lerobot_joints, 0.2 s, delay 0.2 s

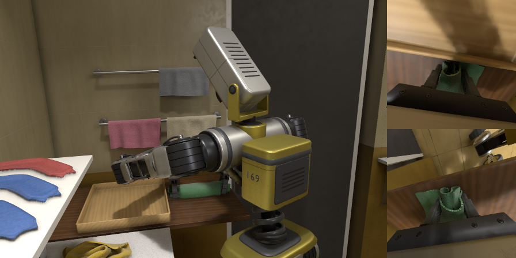R joints 72 54 -93 122 70 -70 5, 365 -160 16, 8 16 -98, -90 43 -1, 45. L joints 68 18 -81 85 68 -89 -51, 461 37 15, 2 -1 -100, 90 -44 3, 47. Torso joints 411. Base. Camera -545 582 571, 82 -53 -23, -55 -83 -3
{"right_j1.pos": 71.8, "right_j2.pos": 54.0, "right_j3.pos": -93.3, "right_j4.pos": 121.8, "right_j5.pos": 69.8, "right_j6.pos": -70.4, "right_j7.pos": 5.4, "right_grip.pos": 41, "left_j1.pos": 68.3, "left_j2.pos": 17.7, "left_j3.pos": -81.2, "left_j4.pos": 84.9, "left_j5.pos": 68.4, "left_j6.pos": -88.8, "left_j7.pos": -50.5, "left_grip.pos": 42, "t1.pos": 411.0, "forward.pos": 0.0, "left.pos": 0.0, "turn_left.pos": 0.0}

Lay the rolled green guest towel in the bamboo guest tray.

{"right_j1.pos": 71.7, "right_j2.pos": 53.8, "right_j3.pos": -93.4, "right_j4.pos": 121.5, "right_j5.pos": 70.1, "right_j6.pos": -70.6, "right_j7.pos": 5.2, "right_grip.pos": 38, "left_j1.pos": 68.3, "left_j2.pos": 17.3, "left_j3.pos": -81.3, "left_j4.pos": 84.1, "left_j5.pos": 68.6, "left_j6.pos": -89.2, "left_j7.pos": -50.6, "left_grip.pos": 40, "t1.pos": 410.8, "forward.pos": -0.1, "left.pos": 0.1, "turn_left.pos": 0.0}
